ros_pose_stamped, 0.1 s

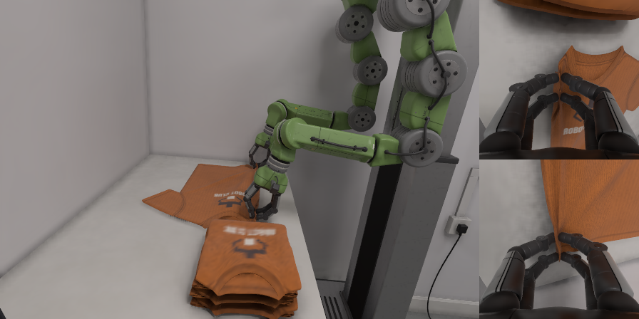R 375 -226 27, 29 0 -96, 96 0 29, 0, tips 18 -10 144, 18 6 144, -18 8 144, -18 -7 144. L 375 186 27, 29 0 -96, 96 0 29, 1, tips 19 10 144, 18 -7 143, -18 -7 143, -18 9 144. Base. Camera 406 918 435, 3 -95 -32, -100 -6 7
right_pose: {position: {x: 0.3749, y: -0.2261, z: 0.0271}, orientation: {x: 0.700, y: 0.699, z: 0.105, w: 0.103}}
right_gripper: {position: 0.0000}
right_thumb: {thumb_x: 0.0184, thumb_y: -0.0096, thumb_z: 0.1445}
right_index: {index_x: 0.0184, index_y: 0.0059, index_z: 0.1436}
right_middle: {middle_x: -0.0184, middle_y: 0.0082, middle_z: 0.1442}
right_ring: {ring_x: -0.0184, ring_y: -0.0068, ring_z: 0.1435}
left_pose: {position: {x: 0.3746, y: 0.1859, z: 0.0273}, orientation: {x: 0.698, y: 0.701, z: 0.103, w: 0.104}}
left_gripper: {position: 0.0006}
left_thumb: {thumb_x: 0.0188, thumb_y: 0.0096, thumb_z: 0.1443}
left_index: {index_x: 0.0184, index_y: -0.0070, index_z: 0.1428}
left_middle: {middle_x: -0.0184, middle_y: -0.0070, middle_z: 0.1432}
left_ring: {ring_x: -0.0184, ring_y: 0.0088, ring_z: 0.1439}
base: {forward: 0.0000, left: 0.0000, turn_left: 0.000}

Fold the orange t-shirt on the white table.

right_pose: {position: {x: 0.3667, y: -0.2263, z: 0.0243}, orientation: {x: 0.700, y: 0.698, z: 0.107, w: 0.106}}
right_thumb: {thumb_x: 0.0184, thumb_y: 0.0164, thumb_z: 0.1285}
right_index: {index_x: 0.0184, index_y: -0.0291, index_z: 0.1185}
right_middle: {middle_x: -0.0184, middle_y: -0.0281, middle_z: 0.1190}
right_ring: {ring_x: -0.0184, ring_y: 0.0284, ring_z: 0.1188}
left_pose: {position: {x: 0.3667, y: 0.1863, z: 0.0246}, orientation: {x: 0.698, y: 0.700, z: 0.106, w: 0.106}}
left_gripper: {position: 0.0000}
left_thumb: {thumb_x: 0.0187, thumb_y: -0.0162, thumb_z: 0.1283}
left_index: {index_x: 0.0184, index_y: 0.0268, index_z: 0.1197}
left_middle: {middle_x: -0.0184, middle_y: 0.0276, middle_z: 0.1192}
left_ring: {ring_x: -0.0184, ring_y: -0.0274, ring_z: 0.1187}
